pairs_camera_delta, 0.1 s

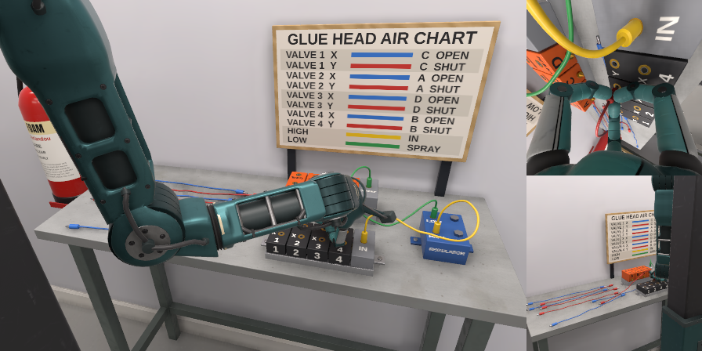R 136 105 774, -7 48 87, -76 55 -36, 7, tips 0 -13 136, 7 4 132, -13 7 135. Base. Camera 534, -5 -87 -48

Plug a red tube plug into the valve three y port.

position x=+0 y=+2 z=+1 rotation rx=-1.3 ry=-0.1 rz=-0.7 grip=-7 thumb thumb_x=+0 thumb_y=+7 thumb_z=-4 index index_x=-4 index_y=-2 index_z=-2 middle middle_x=+9 middle_y=-8 middle_z=-7 | base forward=+0 left=+0 turn_left=+0.0
